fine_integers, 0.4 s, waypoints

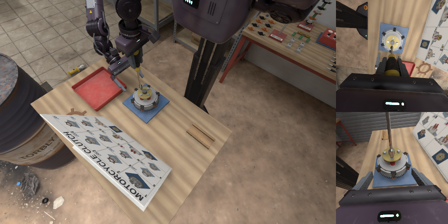R 337 -178 936, 0 84 -54, 100 -1 0, 110. L 341 -113 1112, 1 -1 -100, 100 9 0, 29. Base. Camera 611 255 1539, -38 -28 -88, -65 76 4
33692,-17794,93587,-16232,-16102,-8844,11000,34094,-11299,111230,21132,23060,-117,2908,0,0,0

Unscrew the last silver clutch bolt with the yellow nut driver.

33694,-17778,93600,-16231,-16097,-8842,11000,34286,-11309,111287,29018,11699,-209,22,3,5,-3
